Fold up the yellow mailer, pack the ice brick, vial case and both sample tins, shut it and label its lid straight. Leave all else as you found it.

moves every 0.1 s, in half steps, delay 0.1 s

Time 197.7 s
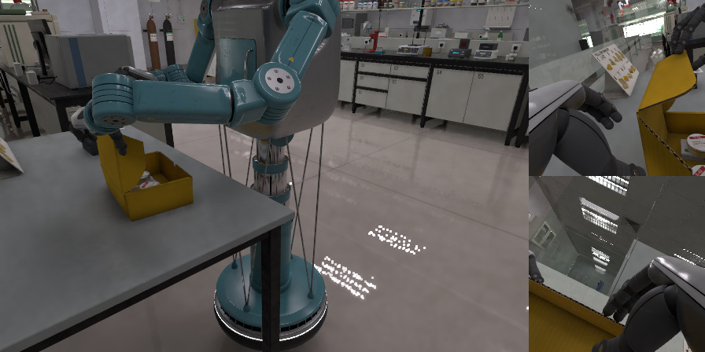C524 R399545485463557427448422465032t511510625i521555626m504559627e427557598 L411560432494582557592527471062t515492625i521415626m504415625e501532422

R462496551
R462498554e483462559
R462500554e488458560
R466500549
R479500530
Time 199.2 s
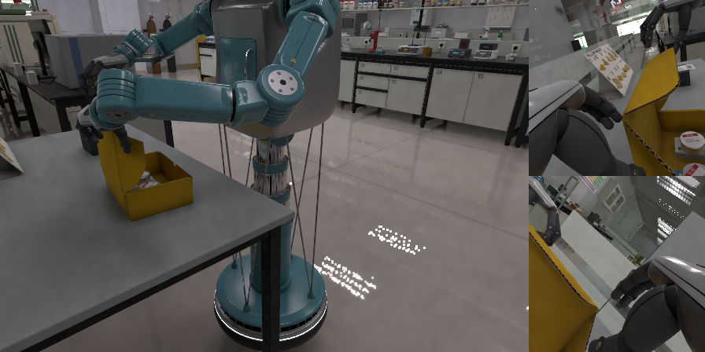C524 R384546496487590460457458420059t515510625i521584626m504583626e398523609 L413560436496584554591526467062t515492625i521415626m504415625e503533422

R477508470517458461500e469472449
R475516470509456460500e485514438
R474528467498452457500e498546423
R479546471491452460500e505554413
R484562477488456468500
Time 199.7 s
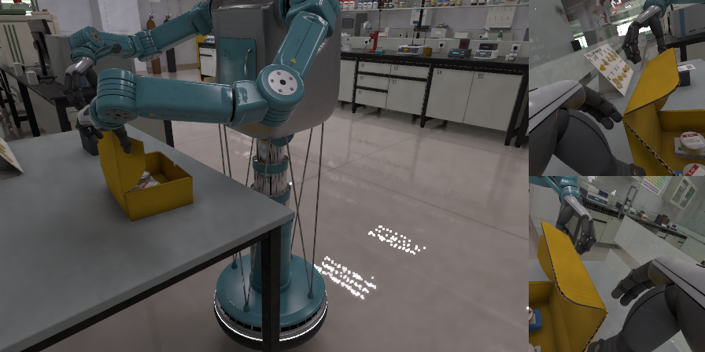C524 R379551489533591474484478404062t515508625i521585626m504585626e390520594 L413560436496584554591526467062t515492625i521415626m504415625e502533422

R490558486489468480500
R495532494494486491500
R498510499
hold
hold
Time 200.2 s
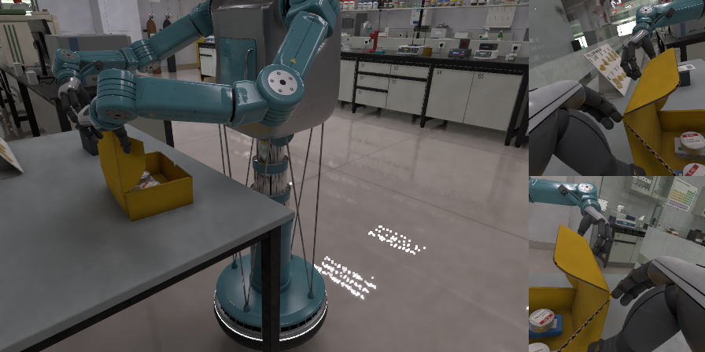C524 R378560486549584476499474404062t515508625i521585626m504585626e392527579 L413560436496584554591526467062t515492625i521415626m504415625e502533422

hold
R512500496499510494500 L500500514507490497500
R527502489498518489500 L499500529512484496500
R533502484500514490500 L496502537508488499500
R534500482498504496500 L496502537503496502500
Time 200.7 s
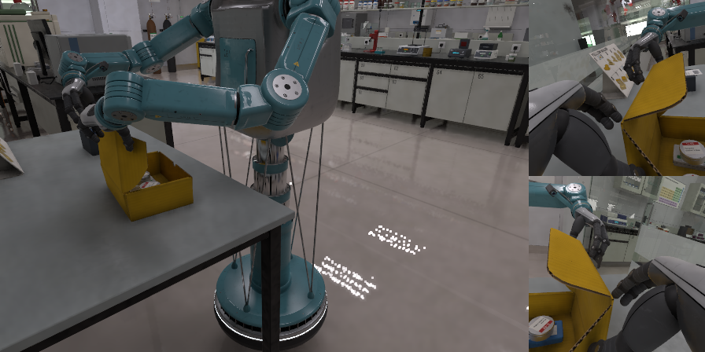C524 R382560485551581472490474404063t515507625i521585626m504585626e393529582 L412560440493581558593526474063t514493625i521415626m504415625e505535422

R538506497492494504500 L512506535499504509500t501498500
R543512515486490510500t502502500 L532512535496510517500t502497500
R545518526485488511500 L540518533496512519500
R544522528483488510500 L540524530497512518500t502497500
R541528526483490507500t502503500e521522537 L538530526497512518500t502497500
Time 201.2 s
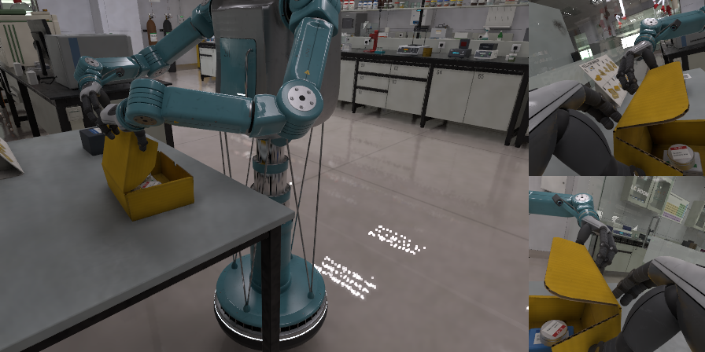C524 R392563487548582468498465406064t514507624i521585626m504585626e396533588 L418563449487581557588536468064t514493624i521415626m504415625e512541424

R536534525484490506500 L536532525499512519500
R533538526485488507500t501503500m500499500 L536536522500512517500t502497500
R530540523485486507500t500506500i500497500m500497500 L533538518500512514500
R527544521487486505500i500496500 L530544516500514514500
R523546519488486504500 L526546516500514514500
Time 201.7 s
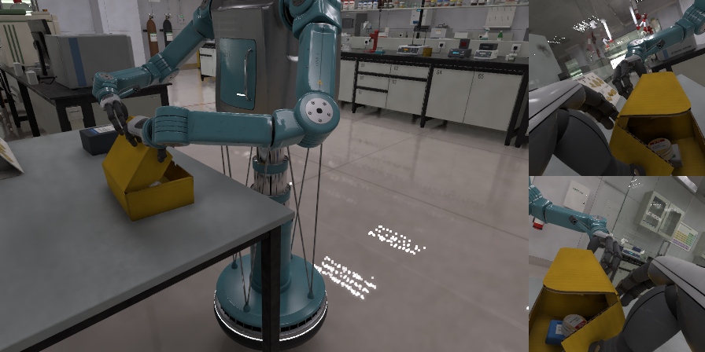C524 R401572493546580461511452413060t515509624i521586626m504584626e403539596 L427572455481580557577548458062t515491624i521414626m504415625e522547429

R520548517487484505500t500503500m500498500 L522548513502516514500i500501500
R514546515485484504500t500502500 L519546511504516515500t501499500
R501526516482496495500t500501500i500498500 L515526496510504514500
R487504518479510488500m500500499 L513504482517488514500
R482492522479520485500t500499500m500501500 L513492475521480512500t500500499
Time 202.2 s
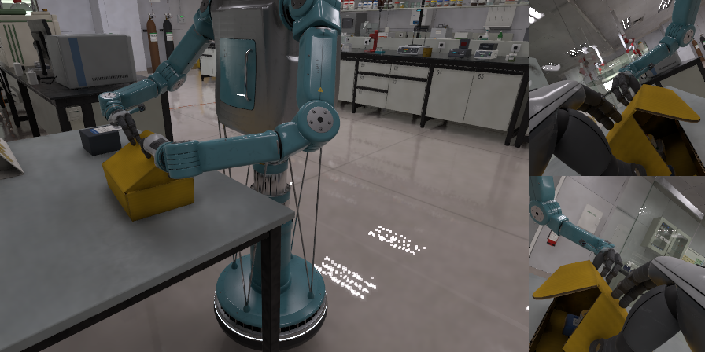C524 R404581498550573454517439422057t515511624i521584626m504581626e409546595 L432581456475574563566560455061t516491624i521415626m504415625e524552434

R481490521481522485500i500500499 L513490475522478513500t499501500
R480488518483524486500t500497500i500502499m500504500 L510488475521476512500e535510517
R482486515486526485500 L508486479519474508500e538510519
R485486514488528486500 L507484480518472505500e536512525
R485486511488528486500 L505486482517472507500e534514531
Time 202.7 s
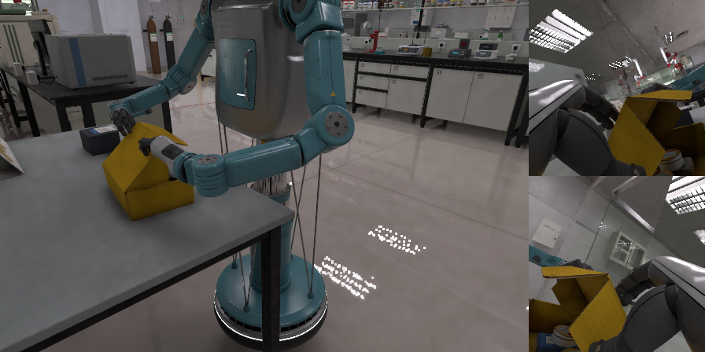C524 R399577502546558433492427432062t515509624i521586625m504585625e418551602 L434577450454558568566573483062t516492624i521415626m504414625e532556439

R485486511486528485500 L507486480517472507500
R485486511488526486500i500499501 L505488482517474507500
R490492508491516491500 L502492490511484505500
hold
R500500500500502500500 L500500500
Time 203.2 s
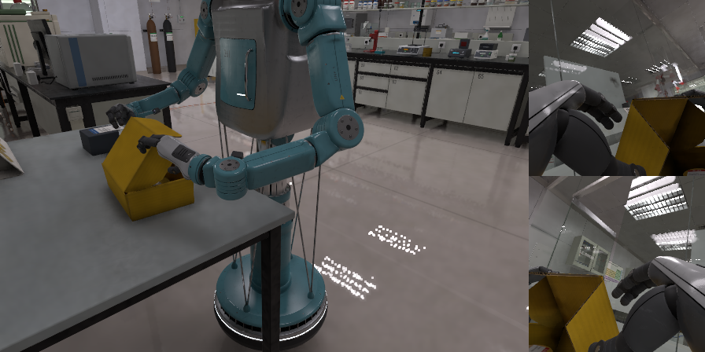C524 R395574504536546419472423443063t515508624i521585626m504585625e427554607 L435574446438547563563577505062t516492624i521415626m504414625e539559447

R500500500 L500500500
hold
hold
hold
R503480495526500508500 L483494486478510487500t499495500i500504500m500505500
R506462492547500516500 L465490473457522475500
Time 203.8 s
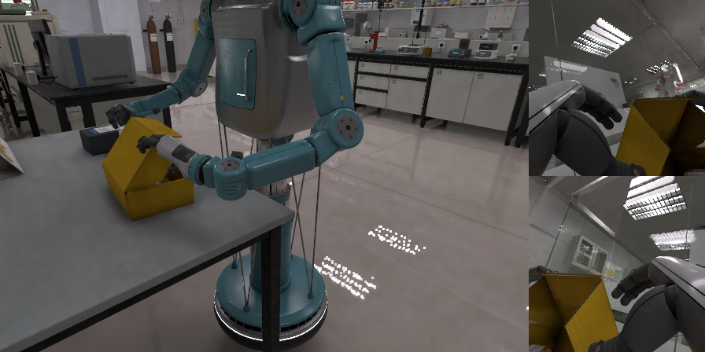C524 R395574504536547419472423443062t515508624i521585626m504585625e428554607 L435574446438547563563577505062t516492624i521415626m504414625e540559447

R506458492548502519500 L455488474453522472500t500495500i500504500m500505500
R507466490542502517500 L457494485460518477500t500496500i500505500m500505500
R510468492539502515500 L460492494463518479500t500496500i500505500m500505500
R509470494534502514500e432410496 L456492504465516480500t500496500i500505500m500505500
R509474491532502513500 L448494515468514483500t500496500i500505500m500505500
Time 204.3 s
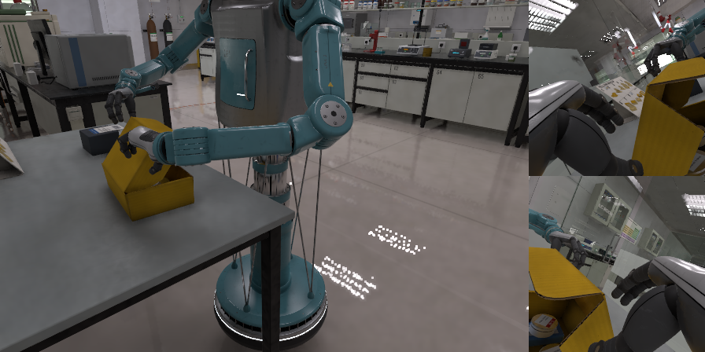C524 R397566502526579444481448417062t515508624i521585626m504586625e406530617 L425573441462578549575557467048t515485624i521422626m504422625e527548429

R511478488531502512500 L447496524470514484500t500496500i500506500m500505500
R513476485534504514500 L438494533470514484500t500496500i500506500m500505500
R523472474543504518500 L417494557467516482500t500496500i500506500m500505500
R534466462550508520500 L397502577463518479500t500496500i500506500m500505500
R555462446542512520500 L392522585462518478500t500496500i500506500m500505500
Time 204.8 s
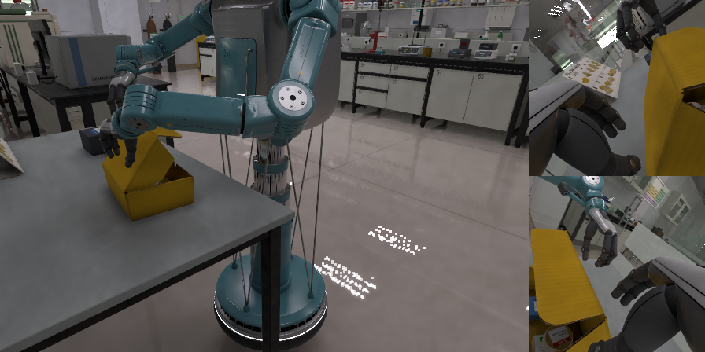C524 R401560499513595473484475405062t515508624i521585626m504586625e397523608 L410573448482594528576531443034t515479624i521431626m504430625e505540426

R572462435522514513500 L407546577465516480500t500496500i500506500m500505500
R577470434490514498500 L444582549473512486500t500495500i500506500m500505500
R571484444466514486500e524546473 L477606523481508492500t500495500i500506500m500505500
R548510466461510483500 L494604508491504496500t500495500i500506500m500505500
R527526482469506485500 L500580503496502499500t500495500i500506500m500505500
